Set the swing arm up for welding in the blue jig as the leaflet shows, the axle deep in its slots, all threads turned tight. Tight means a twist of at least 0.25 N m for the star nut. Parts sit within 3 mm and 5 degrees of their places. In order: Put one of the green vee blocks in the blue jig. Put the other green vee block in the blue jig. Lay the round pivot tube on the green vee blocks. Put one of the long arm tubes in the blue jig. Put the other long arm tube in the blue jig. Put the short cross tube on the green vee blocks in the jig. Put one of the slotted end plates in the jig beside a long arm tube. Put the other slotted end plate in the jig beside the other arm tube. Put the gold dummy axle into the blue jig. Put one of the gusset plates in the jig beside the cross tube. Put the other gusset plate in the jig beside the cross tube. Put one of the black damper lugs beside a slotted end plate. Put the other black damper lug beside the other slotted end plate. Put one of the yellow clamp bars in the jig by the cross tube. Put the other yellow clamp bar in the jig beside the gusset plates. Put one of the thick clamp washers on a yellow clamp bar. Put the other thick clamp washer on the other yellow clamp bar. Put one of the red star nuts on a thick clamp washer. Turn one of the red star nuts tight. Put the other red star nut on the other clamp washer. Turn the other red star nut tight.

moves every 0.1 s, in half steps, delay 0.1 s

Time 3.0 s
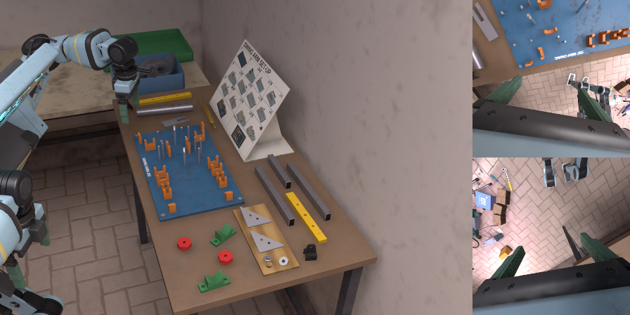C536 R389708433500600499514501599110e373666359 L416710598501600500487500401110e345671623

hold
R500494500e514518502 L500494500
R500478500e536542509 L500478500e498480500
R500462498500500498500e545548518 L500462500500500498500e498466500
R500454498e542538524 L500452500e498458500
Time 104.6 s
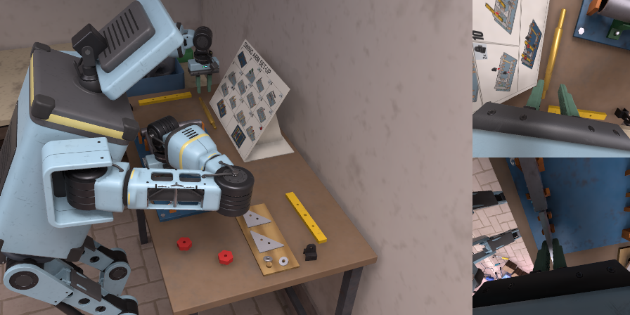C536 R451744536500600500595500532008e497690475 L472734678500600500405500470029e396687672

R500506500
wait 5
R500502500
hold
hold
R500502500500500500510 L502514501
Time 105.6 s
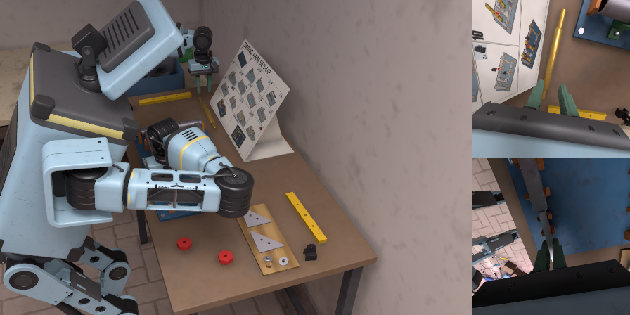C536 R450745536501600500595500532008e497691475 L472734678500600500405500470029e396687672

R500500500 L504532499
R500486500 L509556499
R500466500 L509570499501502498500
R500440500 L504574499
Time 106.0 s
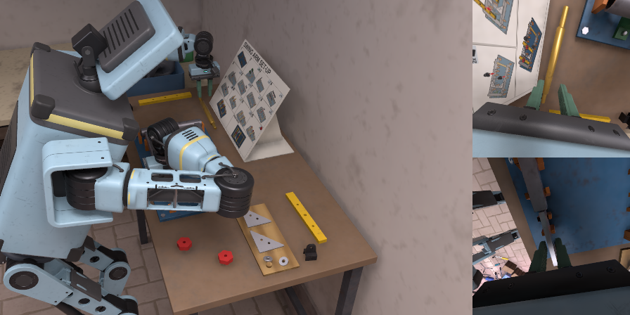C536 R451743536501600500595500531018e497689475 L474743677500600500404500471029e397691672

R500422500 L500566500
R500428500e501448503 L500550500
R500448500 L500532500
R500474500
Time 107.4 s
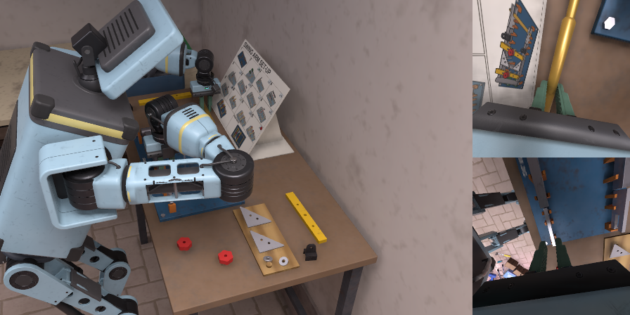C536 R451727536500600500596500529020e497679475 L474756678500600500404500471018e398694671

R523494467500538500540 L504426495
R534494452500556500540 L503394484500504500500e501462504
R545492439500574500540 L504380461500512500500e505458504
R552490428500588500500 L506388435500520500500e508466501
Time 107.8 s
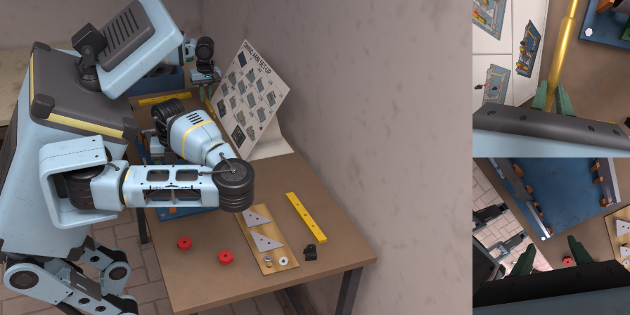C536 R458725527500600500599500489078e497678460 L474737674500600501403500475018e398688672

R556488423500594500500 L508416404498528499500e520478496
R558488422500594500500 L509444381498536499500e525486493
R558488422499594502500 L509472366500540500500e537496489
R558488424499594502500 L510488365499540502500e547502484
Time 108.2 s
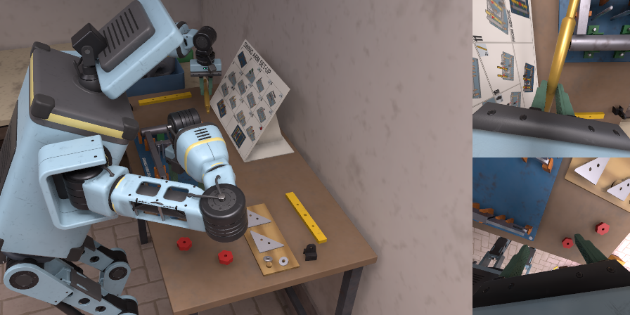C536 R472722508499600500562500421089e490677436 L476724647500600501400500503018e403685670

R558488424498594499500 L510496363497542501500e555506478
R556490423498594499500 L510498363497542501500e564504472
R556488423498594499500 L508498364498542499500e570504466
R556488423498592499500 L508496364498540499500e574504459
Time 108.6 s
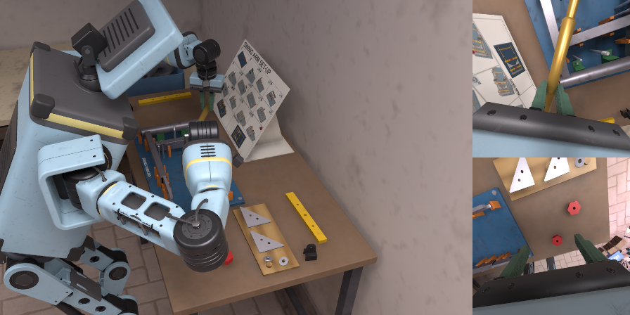C536 R483720494499600500505500400089e478676417 L478725621500600501405500530018e417686664

R558486424500592500500 L507496366497540501500e577502451
R558488424500594500500 L510496365497542501500e583500438
R558488424498594499500 L510496365498542499500e580482433
R555490427498592499500 L510498365500542500500e578474426
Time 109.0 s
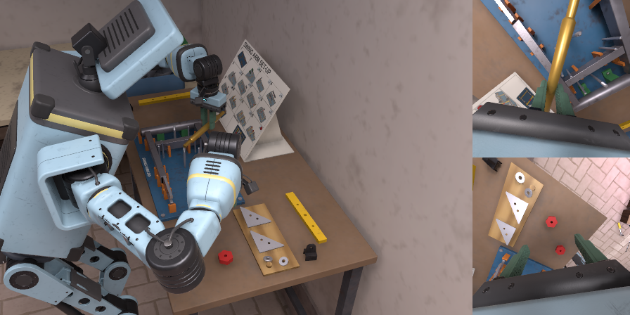C536 R495718477499600499439499421089e467676407 L480725592500600500418500558018e434685651

R548490435500580500500 L509496366500540500500e575482417
R540492446500566500500 L507496366497540501500e572492405
R529494463498546499500 L509498366497540501500e566496399
R516496478498528499500 L509502366498540499500e557498394
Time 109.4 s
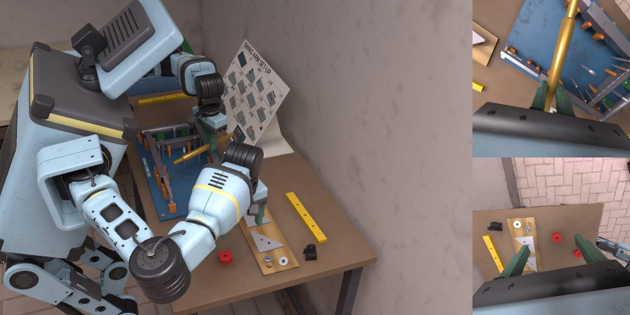C536 R504716465499600499407499462089e462677403 L482725559500600501442499582018e450682631

R507496490 L508514368498540499500e548502389
R501500496500504500500 L506532376500538500500e537512392
R499502502500500500500 L506562401500530500500e524532411
R499500502 L505582430497522501500e511544438
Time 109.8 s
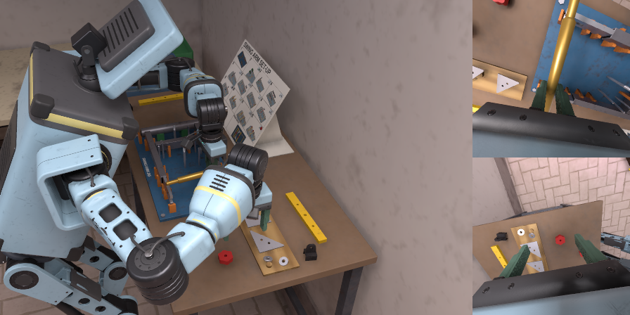C536 R505716464499600499406499465089e462676403 L484735535500600501465499594018e458685609

L503576463497512501500e503540470
L501552490e499526491
L499528502
L499510502
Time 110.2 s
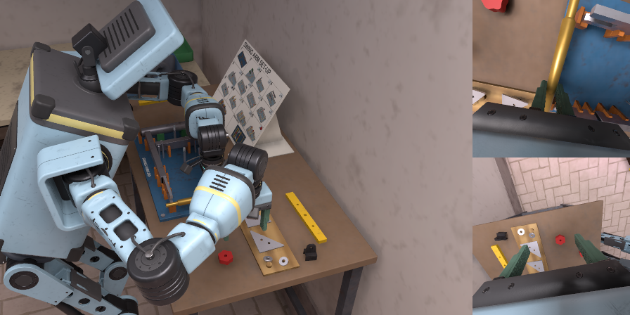C536 R505715464499600499406499465089e462676403 L484745532500600500468500595018e458692604

hold
hold
hold
L497498501
L492498504
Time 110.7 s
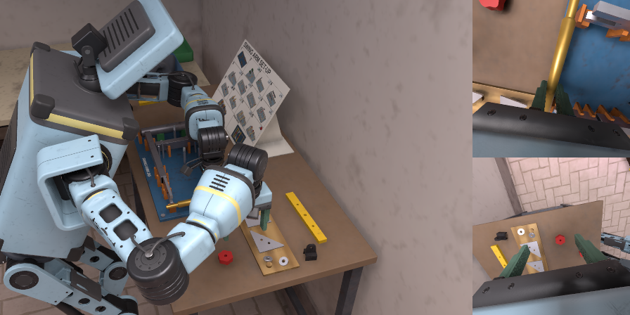C536 R505716464499600499406499465089e462676403 L484746532500600500468500595018e458692605

L490496505
L488496505499500502500
L491496503
L494496506
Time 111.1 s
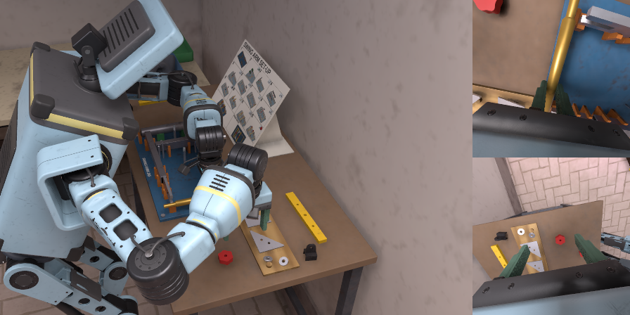C536 R505716464499600499406499465089e462676403 L482746533500600500468500595018e458692606

L498496508
L498498508
L496498507
L495496509
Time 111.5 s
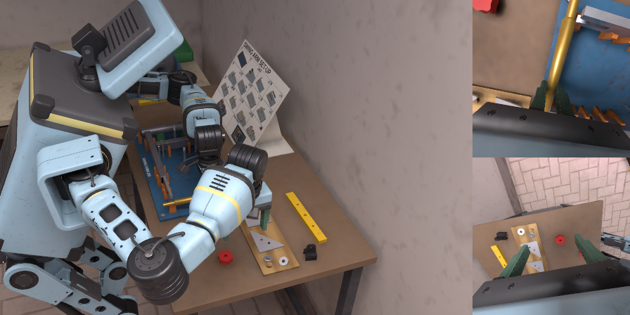C536 R505716464499600499406499465089e462676403 L481746535500600500468500595018e457693608

L497496510
L497496510
L495498509
L495498509
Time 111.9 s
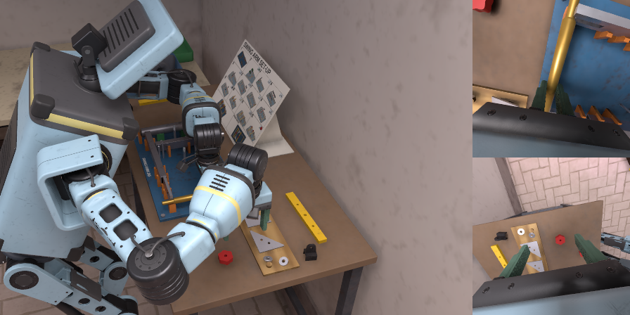C536 R505716464499600499406499465089e462676403 L481746537500600500468500595018e457693610

L497498510
L497498510
L497498510
L495498509
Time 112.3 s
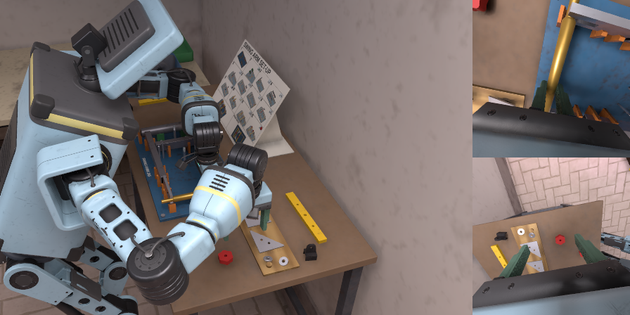C536 R505716464499600499406499465089e462676403 L480746539500600500468500595018e456693612

L495500509
L497500510
L496500511
L496500511
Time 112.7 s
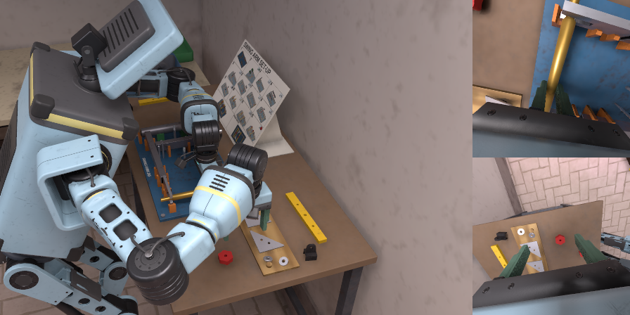C536 R504716464499600499406499465089e462676403 L479746541500600500468500595018e456693614

L496500511
L496500511
L496500511
L496500511
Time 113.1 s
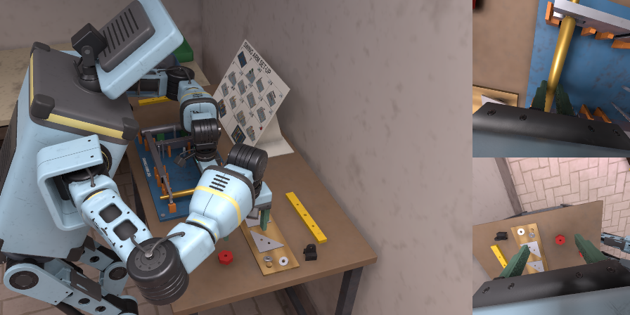C536 R504716464499600499406499465089e462676403 L478746543500600500468500595018e455693616

L496500511
L494500511
L495500509
hold
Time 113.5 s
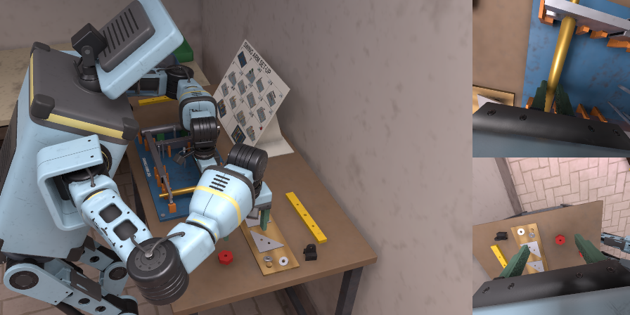C536 R504716464499600499406499465089e462676403 L478746545500600500468500595018e454693618

hold
hold
L500496500
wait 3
R507508511 L500500500500500500510
R515518524 L500498500
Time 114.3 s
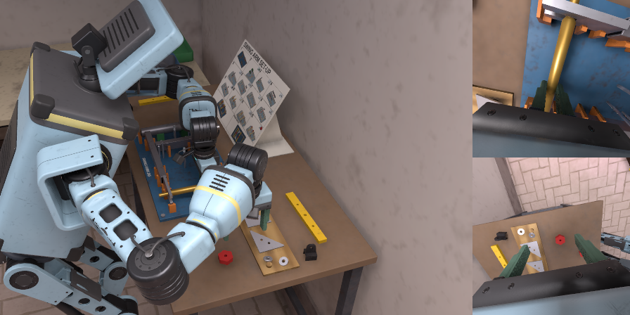C536 R505716465499600499406499465089e462676403 L478746545500600500468500595027e454693619

R530536543 L500488500
R543552558 L499470502
R549564570 L499440502
R552568575 L498416508500498500500
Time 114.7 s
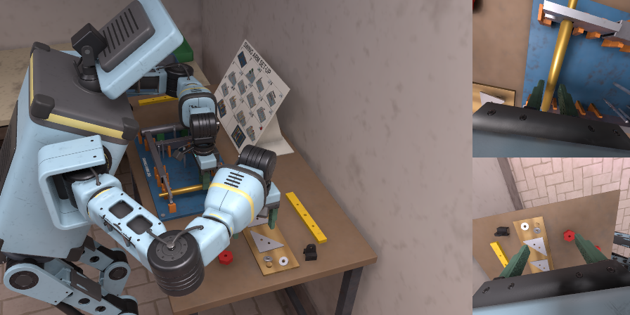C536 R513726476499600499406499465089e473679412 L477739546500600500468500595028e455690619

R551568571 L487418540500482500500
R546564561501498498500 L474436580500462500514
R530550543 L468458607500448500500e452478598
R514536523 L464474619500442500500e439484605
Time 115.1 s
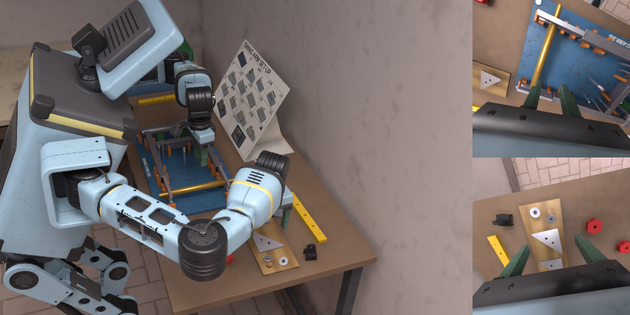C536 R522740489499600499407499464089e483684424 L473725560500600500446500584042e449683632

R505520506e503502505 L462482620500440500500e427492605
R501510498 L460488619501440503500e418496598
R502500501 L461488622501440503500e407494594
L461492624499440502500e397496587
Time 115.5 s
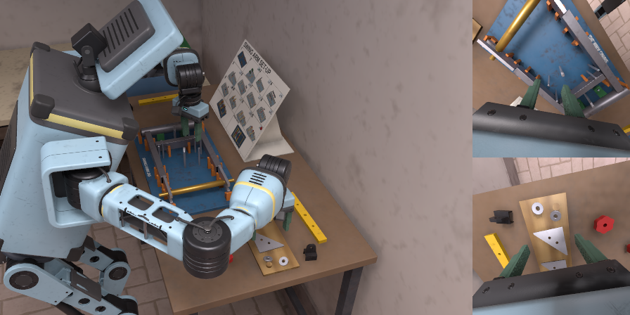C536 R523743490500600499407499464089e483684424 L465721586500600500415501553042e431681654

L463488623500440500500
L462488620502440501500
L462488620501440503500
L464490621499442502500
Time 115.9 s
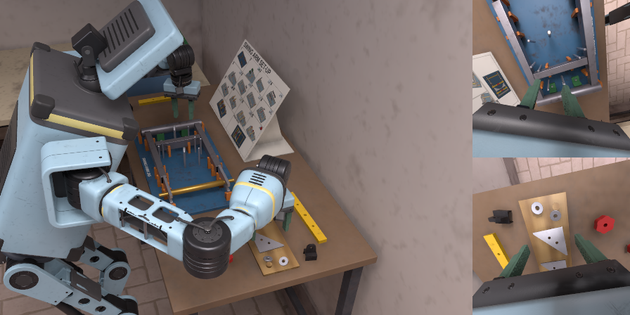C536 R523743490500600499407500464089e483684424 L455718615500600499400501505042e407681669

L463488623500442500500
L464488621502442501500e390492524
L465488611502446501500e406488512
L470490593502454501500
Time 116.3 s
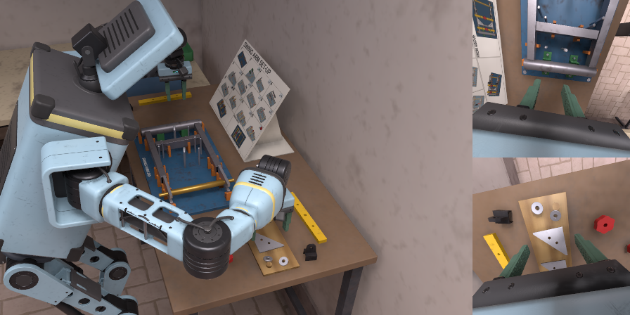C536 R523743490500600499407500464089e483684424 L449716638501600499405500469042e383679675

L481494567502466501500
L489498543500480500500
L496498520500492500500
L498498506
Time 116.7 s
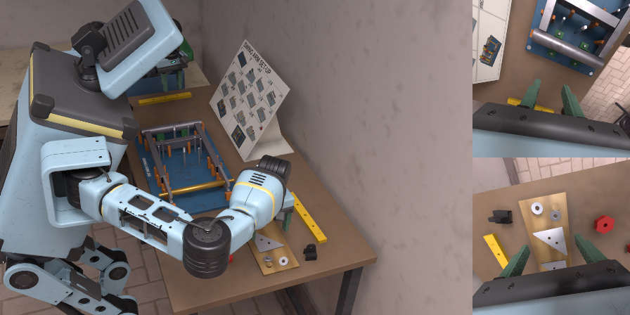C536 R523743490500600499407499464089e483684424 L445715648501600499412500453042e375679675

hold
hold
R504514499506502502500
R509528497510502503500
R510548495511502504500
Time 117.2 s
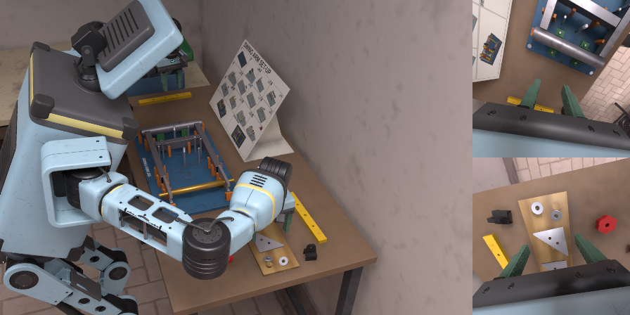C536 R524746489499600502406500465089e482686424 L445715648501600500412500453042e375679675

R509558497511502504500
R505552497
R502534501503500499500
R499516502
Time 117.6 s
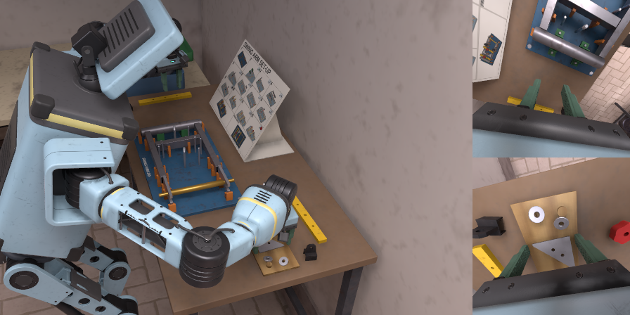C536 R525756489497600508406500465089e482690423 L445715648501600500412500453042e375679675

hold
hold
R500502500500500500460
R500502500500500500460
R500502500500500500460
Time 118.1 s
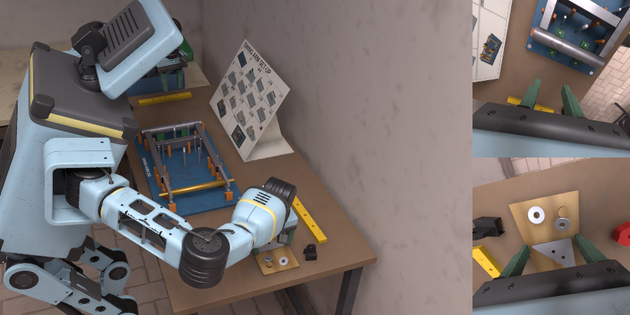C536 R525756489498600507406500465080e482690423 L445715648501600500412500453042e375679675

R500502500500500500460
R500502500500500500490
R500502500500500500490
R500502500500500500490
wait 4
R500486500
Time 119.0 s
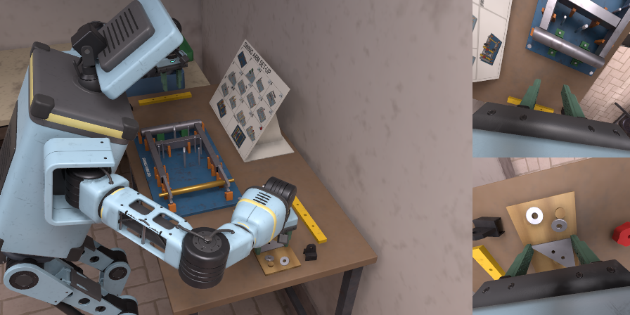C536 R525756489498600507406500465075e482690423 L445715648501600500412500453042e375679675

R499466502
R496432505
R492404512500498500500e503460499
R480392536500492500500
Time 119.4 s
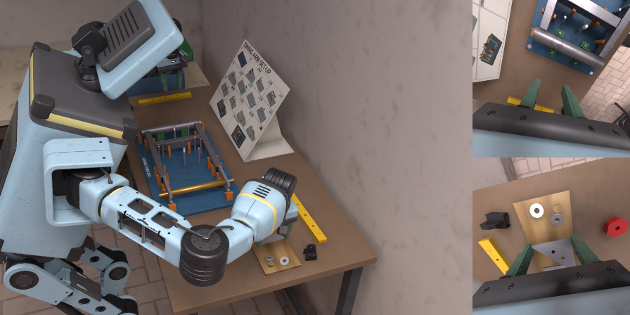C536 R524743490498600508406501465075e482685422 L445715648501600500412500453042e375679675

R466398561500486500500
R452422585499482502500
R444448602499480502500
R439472613500476500500e540480580
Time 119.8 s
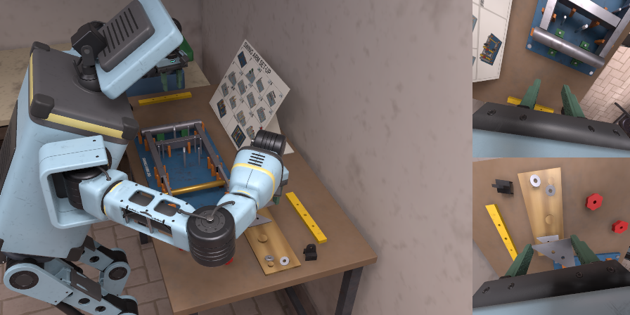C536 R515726507497600507411500454075e488679432 L445715648501600500412500453042e375679675

R436484616500476500500
R435490612502478501500
R442492603502478501500
R457494576502484501500
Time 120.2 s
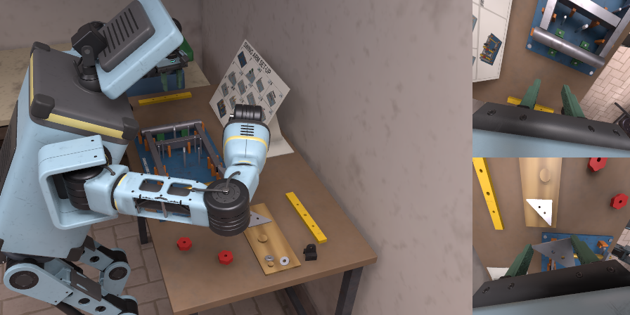C536 R502724531496600506421501439075e495677451 L445715648501600500412500453042e376679675

R472496548500490500500
R486498523
hold
R502500501502500501500
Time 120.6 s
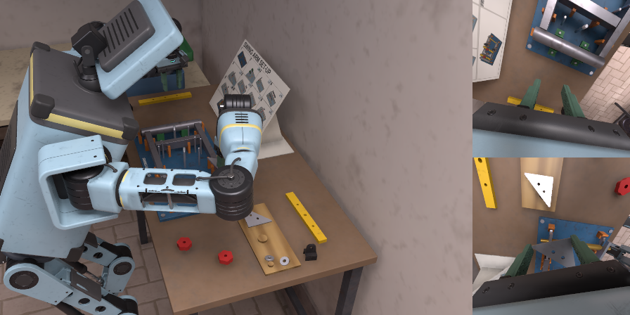C536 R498723538496600506424501436075e496676458 L445715648501600500412500453042e375679675

hold
R501500498
B500505500
B500512500
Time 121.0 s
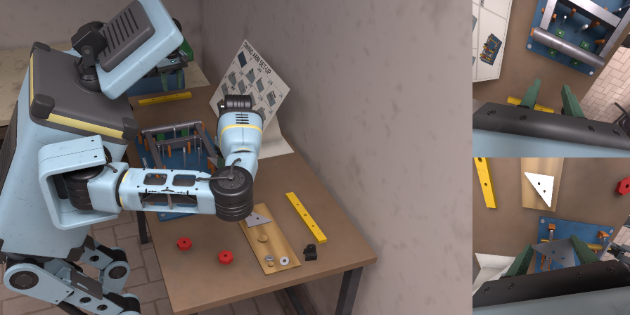C536 R498723538495600507424501436075e496677458 L445715648501600500412500453042e375679675

L499502504500498500500 B499520500
B499527501
B499531501
B500530500
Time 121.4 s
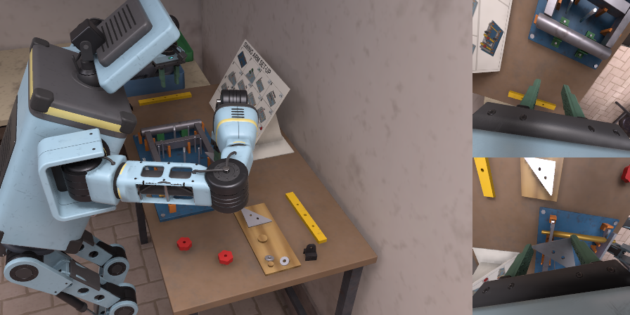C536 R494723550495600507424501435075e493677468 L441715661501600500412500452042e372679685

B500527500
B500522500
B499514500
B499506500
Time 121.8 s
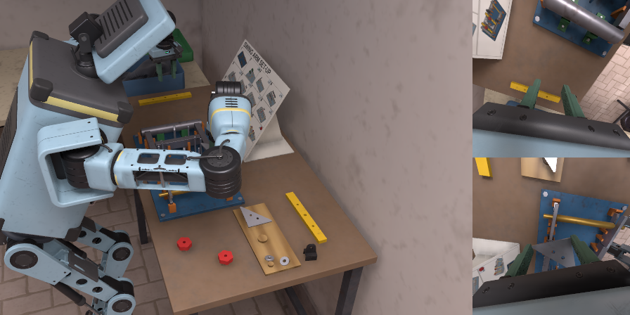C536 R492723558495600506424501435075e490677477 L438715669501600500412500452042e369679695

hold
hold
hold
hold
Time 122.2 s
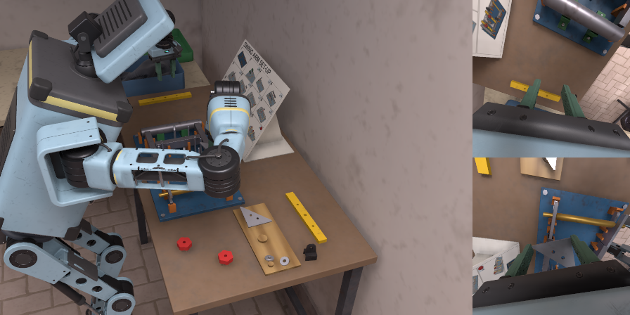C536 R492723558495600507424501435075e490677477 L438715668501600500412500452042e368679695

hold
hold
hold
R496500507500490500500
R491500514503476499500
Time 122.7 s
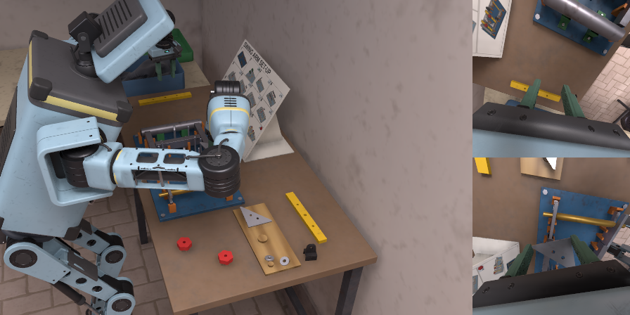C536 R492723558495600507424501435075e490677478 L438715668501600500412500452042e368679695

R485502527504456495500
R480502538504438493500
R475504546504426493500
R474504548506422494500
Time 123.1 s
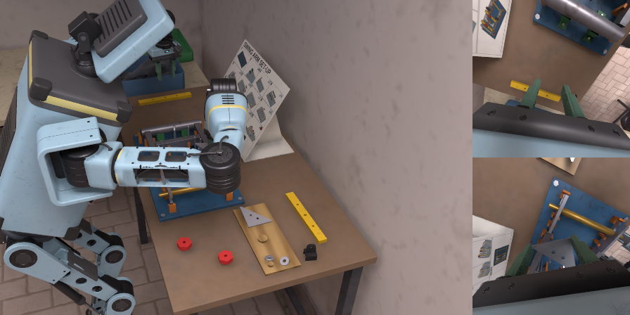C536 R488724564496600507453505412075e490678485 L438715668501600500412500452042e368679695

R473502550506420494500
R474502548507420492500
R474502548505420491500
R474502548505420491500
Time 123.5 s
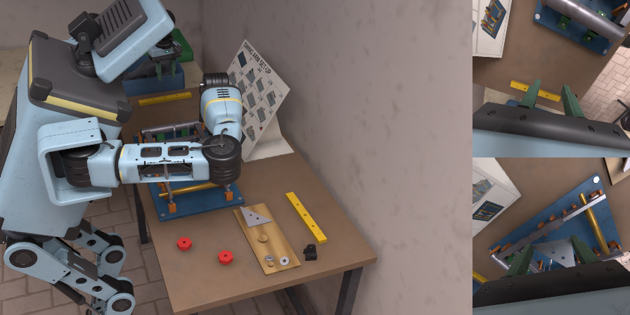C536 R482724575496600509512509401075e491679495 L438715668501600500412500452042e368679695

R473502550507420492500e495496547
R473504550507420492500
R472504548505420491500
R472506548505420491500
